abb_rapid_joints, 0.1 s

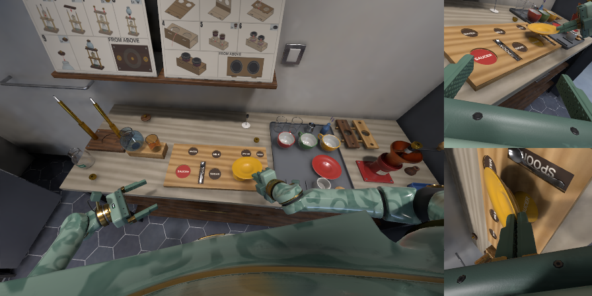R joints 20 52 -79 111 -7 -54 7, 355 -197 91, 70 21 -69, -66 -20 -73, 2. L joints -8 31 -11 77 143 -72 93, 344 216 119, 41 -89 -19, -89 -43 12, 110. Torso joints 547. Base. Camera 89 -12 723, 56 -10 -82, -17 -98 0
T_ROB_R: MoveAbsJ [20.1,51.7,-78.8,110.6,-7.5,-53.6,7.1], vmax, fine, tool0;
T_ROB_R: g_MoveTo 2.2;
T_ROB_L: MoveAbsJ [-8.5,31.1,-10.7,77.4,142.7,-71.6,93.2], vmax, fine, tool0;
T_ROB_L: g_MoveTo 110.0;
Set_torso [546.6];
Set_base [0.0,0.0,0.0];

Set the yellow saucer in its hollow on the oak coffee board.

T_ROB_R: MoveAbsJ [20.0,51.3,-78.8,110.3,-8.0,-53.3,7.2], vmax, fine, tool0;
T_ROB_R: g_MoveTo 0.0;
T_ROB_L: MoveAbsJ [-8.5,31.1,-10.7,77.3,142.8,-71.6,93.2], vmax, fine, tool0;
Set_base [-0.1,0.1,0.0];
